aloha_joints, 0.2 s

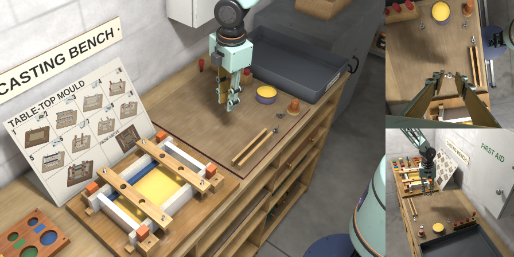R joints -14 25 119 -2 36 -56, 641 151 165, 0 -2 -100, -95 31 0, 37. Torso joints 131. Camera 85 977 996, 47 -54 -70, -76 -65 0
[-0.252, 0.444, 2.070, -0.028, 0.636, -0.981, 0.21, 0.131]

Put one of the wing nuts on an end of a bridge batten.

[-0.318, 0.463, 2.003, 0.003, 0.677, -0.940, 0.18, 0.131]
